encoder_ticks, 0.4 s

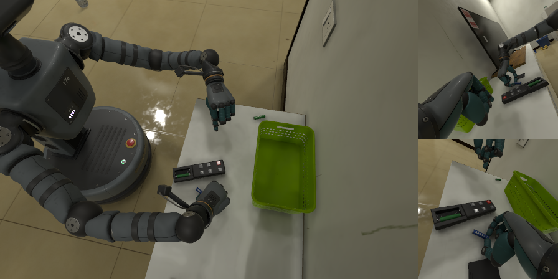R joints 72 30 -51 48 92 -82 -46, 557 -164 -2, -16 9 -98, 50 87 0, 0, tips 18 35 106, 20 55 108, 6 45 63, -10 43 56, -22 42 50. L joints 51 26 -26 80 94 -62 -42, 550 32 92, 19 -59 -78, -37 70 -62, 0, tips 21 -44 80, 18 -45 124, 6 -44 74, -10 -40 66, -23 -39 59. Torso joints 185. Camera 614 -332 714, -11 45 -88, 98 20 -2
2872,2388,1463,2594,3100,1111,1528,0,18,35,106,20,55,108,6,45,63,-10,43,56,-22,42,50,2628,2340,1756,2954,3121,1338,1572,0,21,-44,80,18,-45,124,6,-44,74,-10,-40,66,-23,-39,59,185

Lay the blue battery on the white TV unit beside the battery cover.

2871,2388,1462,2594,3100,1111,1528,6,18,32,107,19,59,108,6,45,63,-10,43,56,-22,42,50,2627,2341,1757,2955,3121,1338,1572,0,21,-45,81,17,-47,124,6,-44,75,-10,-40,66,-22,-39,59,185
